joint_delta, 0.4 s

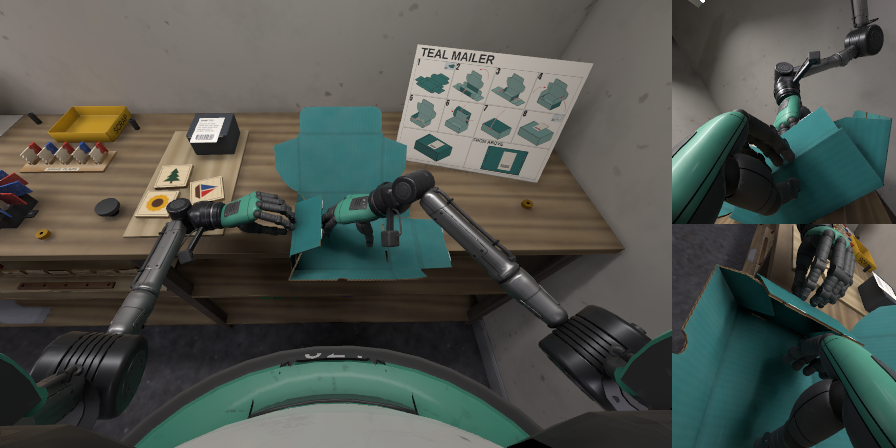R joints 20 26 -38 99 54 -68 -37, 409 -38 897, 0 0 -100, 30 95 0, 87, tips 15 -4 125, 21 98 125, 4 98 125, -13 98 122, -27 97 106. L joints 17 17 -6 63 108 -93 -102, 419 108 928, 1 -80 -60, 0 60 -80, 20, tips 15 -32 124, 22 -65 126, 4 -69 127, -13 -62 122, -28 -64 110. Torso joints 391. Base. Head -1 55. Camera 76 -2 1438, 57 -1 -82, -2 -100 0

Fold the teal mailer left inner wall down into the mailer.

R527538558605559391561504t500497500i500501500m500502500r500501500l500503498 L504498497486491506494484i499509498m500521492r500500500l500499500 B500500500
